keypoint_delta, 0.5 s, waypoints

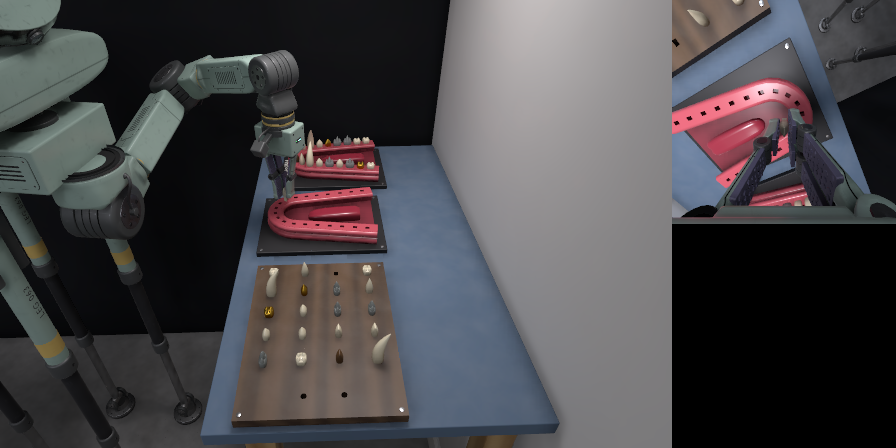R -115 495 801, 1 100 0, -90 1 44, 10. Camera 584, -1 59 80, 100 1 0

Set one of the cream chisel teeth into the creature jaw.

R481501530489499503508499497
